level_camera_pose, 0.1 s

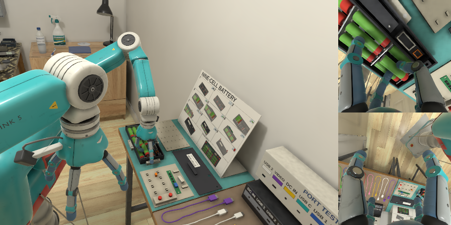R -120 370 314, 0 100 0, 6 0 100, 126, tips 0 -73 123, 72 0 123, 0 72 123, -72 0 123. L -26 665 755, 0 100 0, 92 0 40, 13, tips 0 14 123, 76 0 122, 0 -13 123, -77 0 122. Base. Camera 699, 6 53 85, 99 -11 0
R470592329500600500506500600126t500500500i500500500m500500500r500500500 L493666439500600500592500540013t500500500i500500500m500500500r500500500 B500500500

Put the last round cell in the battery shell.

L493667439500600500592500540000t500493497m500510495
